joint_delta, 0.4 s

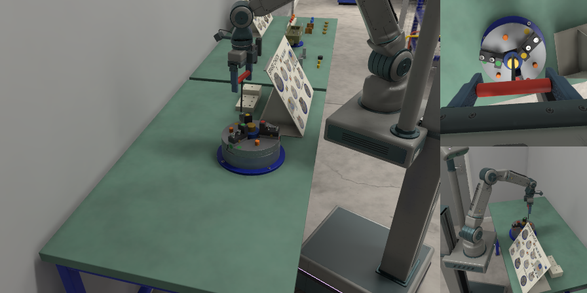R joints -70 27 -29 94 14 63 26, 401 390 1121, 0 0 -100, 21 -98 0, 95. Torso joints 595. Base. Camera -357 1366 1679, 56 -62 -55, -76 -65 -4

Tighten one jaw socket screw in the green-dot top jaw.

R563498606484450498069490 B500500500
